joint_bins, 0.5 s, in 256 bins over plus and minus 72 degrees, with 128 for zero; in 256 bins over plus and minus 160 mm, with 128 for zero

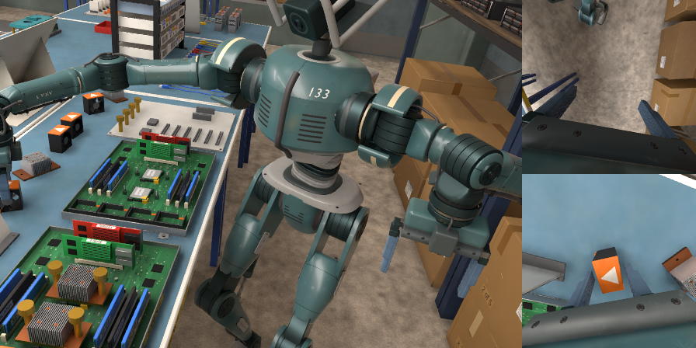R joints 79 55 -81 54 -95 86 30, 541 -499 50, 0 -1 -100, -51 -86 0, 54. L joints 99 85 -78 113 -80 109 -134, 351 408 219, 0 0 -100, -26 97 0, 110. Torso joints 368. Base. Camera 962 453 679, -74 -45 -50, -57 81 12

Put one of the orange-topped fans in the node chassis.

129 128 126 127 129 127 128 0 128 128 128 128 128 128 128 255 128 128 128 128
